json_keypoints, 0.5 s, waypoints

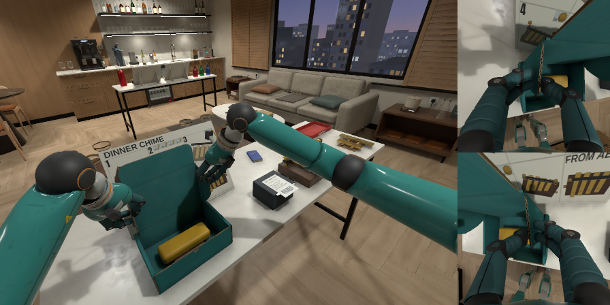R 638 -66 991, 38 30 -87, 19 -95 -25, 0, tips 0 -8 145, 12 6 146, -12 7 145. L 616 155 989, 43 -23 -87, 0 -97 25, 0, tips 0 9 145, 12 -5 146, -12 -6 145. Base. Camera 163 134 1366, 75 -45 -49, -53 -85 -4
{"right": {"points": [592.3, -102.1, 1096.2, 636.4, -56.0, 994.0, 640.1, -75.0, 989.0], "thumb": [0.0, -7.8, 145.2], "index": [11.5, 6.0, 145.8], "middle": [-11.5, 7.0, 145.0]}, "left": {"points": [564.5, 183.2, 1093.8, 616.4, 145.7, 991.8, 616.5, 165.0, 986.7], "thumb": [0.0, 8.7, 145.4], "index": [11.5, -5.2, 145.7], "middle": [-11.5, -6.1, 144.9]}, "base": [0.0, 0.0, 0.000]}

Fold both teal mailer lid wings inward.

{"right": {"points": [584.9, -89.1, 1092.0, 638.3, -43.1, 994.3, 638.4, -61.9, 987.6], "thumb": [0.0, 15.3, 131.2], "index": [11.5, -10.8, 137.2], "middle": [-11.5, -9.3, 138.0]}, "left": {"points": [559.6, 168.8, 1089.8, 620.8, 133.7, 992.2, 617.3, 152.2, 985.4], "thumb": [0.0, -15.9, 130.6], "index": [11.5, 12.7, 136.3], "middle": [-11.5, 8.9, 137.9]}, "base": [-0.1, 0.4, 0.000]}
